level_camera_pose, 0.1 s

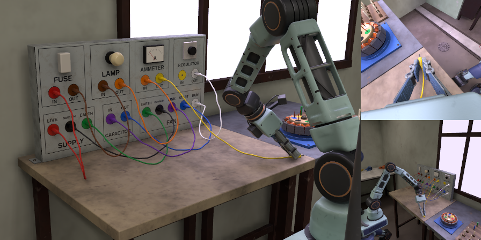R 352 481 1342, 67 71 21, 30 0 -95, 11. Base. Camera 504, 1 28 96, 100 -2 0
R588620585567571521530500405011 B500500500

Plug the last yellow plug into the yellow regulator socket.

R588620585567571521530500405000
